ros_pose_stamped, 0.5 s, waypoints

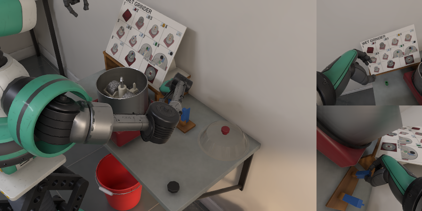R 629 -136 100, 33 -6 -94, 20 98 0, 2, tips 15 35 124, 16 60 125, 6 44 68, -10 40 59, -21 39 54. L 586 319 404, 15 -39 -91, -97 10 -21, 40, tips 15 -19 124, 24 -74 125, 7 -74 125, -10 -40 66, -22 -39 59. Base. Camera -284 -747 1050, 60 45 -67, 60 -80 0
right_pose: {position: {x: 0.6292, y: -0.1363, z: 0.0998}, orientation: {x: 0.098, y: 0.980, z: -0.015, w: 0.172}}
right_gripper: {position: 0.0020}
right_thumb: {thumb_x: 0.0153, thumb_y: 0.0351, thumb_z: 0.1243}
right_index: {index_x: 0.0158, index_y: 0.0605, index_z: 0.1251}
right_middle: {middle_x: 0.0064, middle_y: 0.0437, middle_z: 0.0676}
right_ring: {ring_x: -0.0096, ring_y: 0.0398, ring_z: 0.0591}
right_little: {little_x: -0.0211, little_y: 0.0394, little_z: 0.0539}
left_pose: {position: {x: 0.5864, y: 0.3191, z: 0.4039}, orientation: {x: 0.640, y: -0.738, z: 0.201, w: 0.071}}
left_gripper: {position: 0.0403}
left_thumb: {thumb_x: 0.0150, thumb_y: -0.0189, thumb_z: 0.1245}
left_index: {index_x: 0.0238, index_y: -0.0744, index_z: 0.1255}
left_middle: {middle_x: 0.0065, middle_y: -0.0740, middle_z: 0.1254}
left_ring: {ring_x: -0.0096, ring_y: -0.0402, ring_z: 0.0656}
left_little: {little_x: -0.0217, little_y: -0.0394, little_z: 0.0593}
base: {forward: 0.0000, left: 0.0000, turn_left: 0.000}

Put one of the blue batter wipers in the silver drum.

right_pose: {position: {x: 0.6248, y: -0.1297, z: 0.1747}, orientation: {x: 0.094, y: 0.980, z: -0.014, w: 0.173}}
right_gripper: {position: 0.0008}
right_thumb: {thumb_x: 0.0172, thumb_y: 0.0510, thumb_z: 0.1189}
right_index: {index_x: 0.0185, index_y: 0.0446, index_z: 0.1196}
right_middle: {middle_x: 0.0065, middle_y: 0.0448, middle_z: 0.0633}
right_ring: {ring_x: -0.0101, ring_y: 0.0412, ring_z: 0.0569}
right_little: {little_x: -0.0210, little_y: 0.0399, little_z: 0.0521}
left_pose: {position: {x: 0.5854, y: 0.3190, z: 0.4039}, orientation: {x: 0.641, y: -0.737, z: 0.201, w: 0.074}}
left_gripper: {position: 0.0398}
left_thumb: {thumb_x: 0.0149, thumb_y: -0.0189, thumb_z: 0.1245}
left_index: {index_x: 0.0238, index_y: -0.0750, index_z: 0.1255}
left_middle: {middle_x: 0.0065, middle_y: -0.0739, middle_z: 0.1254}
left_ring: {ring_x: -0.0096, ring_y: -0.0402, ring_z: 0.0658}
left_little: {little_x: -0.0216, little_y: -0.0394, little_z: 0.0593}
base: {forward: 0.0000, left: -0.0001, turn_left: 0.000}
